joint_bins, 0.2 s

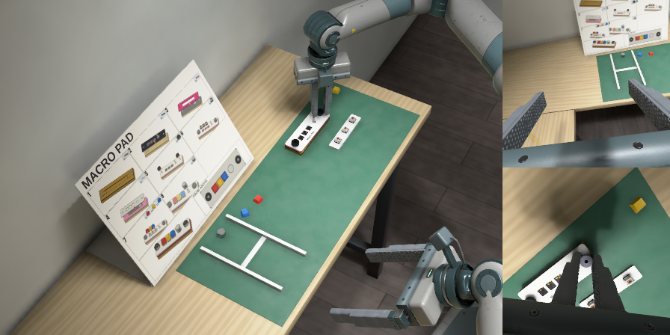R joints 84 80 -80 108 -90 93 112, 490 -533 35, 0 0 -100, -100 -8 0, 18. L joints 88 50 -45 139 -102 88 48, 534 153 320, 69 -43 -58, -57 -82 -7, 128. Torso joints 568. Base. Camera 721 806 1423, -2 -64 -76, -100 8 -4

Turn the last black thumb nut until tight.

128 128 128 127 128 128 128 57 128 128 128 128 128 128 128 255 128 128 128 128
